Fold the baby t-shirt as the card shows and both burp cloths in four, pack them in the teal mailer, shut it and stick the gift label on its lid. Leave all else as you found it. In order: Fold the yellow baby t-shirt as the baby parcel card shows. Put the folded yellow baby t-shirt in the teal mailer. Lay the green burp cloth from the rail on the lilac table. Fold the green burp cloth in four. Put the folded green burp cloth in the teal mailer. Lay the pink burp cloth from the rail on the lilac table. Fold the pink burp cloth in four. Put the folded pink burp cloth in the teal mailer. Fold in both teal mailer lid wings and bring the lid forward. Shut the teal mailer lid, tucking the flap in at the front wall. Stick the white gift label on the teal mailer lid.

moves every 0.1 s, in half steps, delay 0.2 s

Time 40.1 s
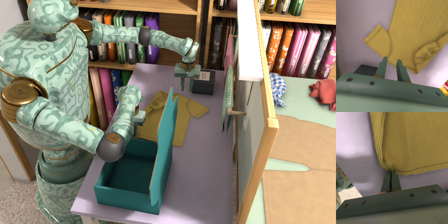C541 R464735477500600500597500475002e456675405 L524713526500600500402500517026e475670579

R506486497
R506482497
R507482499
R508484497499502499500
R508484497
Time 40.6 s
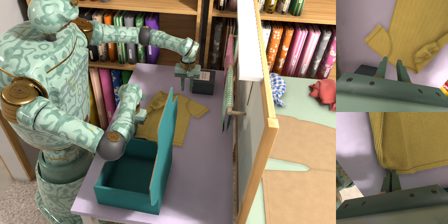C541 R465731476500600500597500475002e456673404 L524713526500600500402500517026e475670579

R508488497497500503500
R511490497499498507500
R513490496497500508500
R516490496496500510500
R514492497494500511500
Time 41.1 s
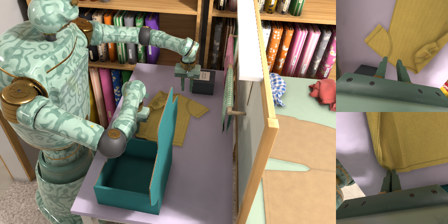C541 R468728476496600498597503474002e458670405 L524713526500600500402500517026e475670579

R514494497496500513500
R516494496496500513500
R516494496494500511500
R514498494493498513500
R513502496493498513500
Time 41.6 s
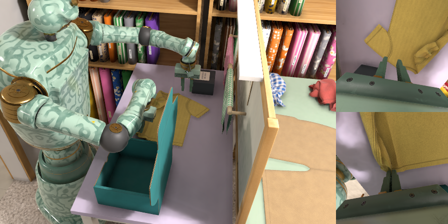C541 R472727475485599494596513474002e459667409 L524713526500600500402500517026e475670579

R514506494491498514500
R517508494493498516500
R516510496493498516500
R513510496491498514500
R513510496491496514500
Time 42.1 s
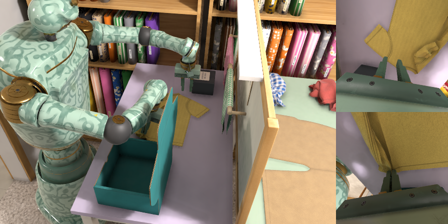C541 R476729473472595487594524475002e461665416 L524713526500600500402500517026e475670579

R511508497493496513500
R508504497494498511500
R503502497496500510500
hold
hold
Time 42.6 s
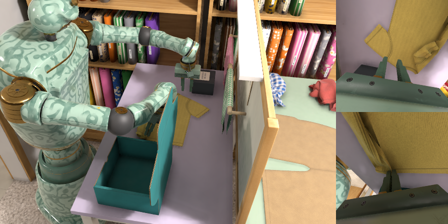C541 R479731473462590481591533475002e462664423 L524713526500600500402500517026e475670579

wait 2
R501500499
R504500499500500503500
R507498499
R510498499500498503500
R513498496
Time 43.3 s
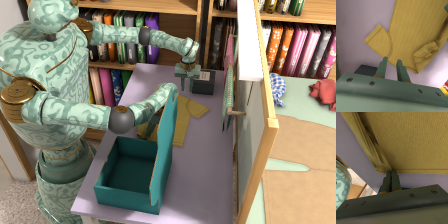C541 R479731472460590481590535475002e462664425 L524713526500600500402500517026e475670579

R514498494500500503500
R513496496
R511496497501500501506
R510498499
R508498497500500500506
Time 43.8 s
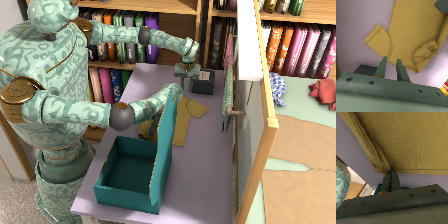C541 R483730472458589481590537475002e463663427 L524713526500600500402500517026e475670579

R507498499
R507498499500500500507
R504498499
R504496499
R507492501500500494500
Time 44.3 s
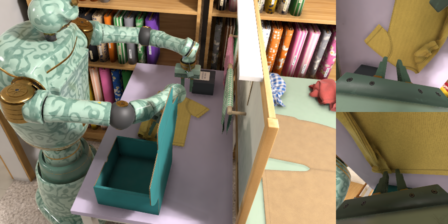C541 R485730471458589481590537476020e463662428 L524713526500600500402500517026e475670579

R508490503500500489500
R508484506499500484500
R510480507499500482503
R513474510500500480500
R511472511500500480500
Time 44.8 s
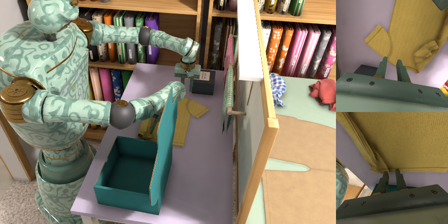C541 R487728472465592480592530476020e463660426 L524713526500600500402500517026e475670579

R511470511499500479500
R511472511500502477500
R511472511500502477500
R507476510500500480500
R507482507499500484500e500496494
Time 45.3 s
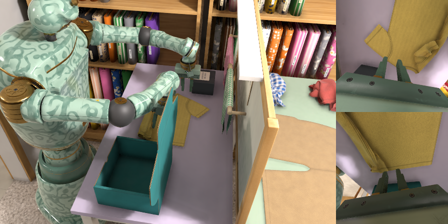C541 R491721475484597480596511475023e463655423 L524713526500600500402500517026e475670579

R506488506499500487500
hold
R500498500500500497500
hold
hold
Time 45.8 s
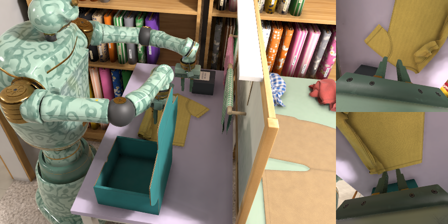C541 R492717476494598480597500475023e464654423 L524713526500600500402500517026e475670579

R493500501504498499500 L492502503
R489504503507498499500 L480504506
R480508503510498499500 L466510511500502500500
R473510504511498497500 L455514514
R467514504513496496500 L446516517499502501500
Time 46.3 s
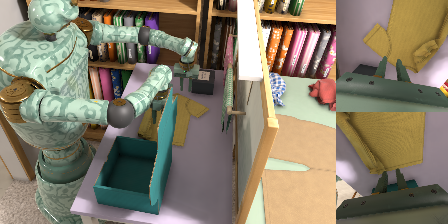C541 R491718476495598483597500475023e463656419 L521714527501600500402501517026e473670582

R465516504514496497500 L441518520499502501500
R462518504514496497500 L439520521
R465518504513498499500 L441522520500502500500
R470518504511498497500 L446520517
R475516503510498499500 L455520514501502501500
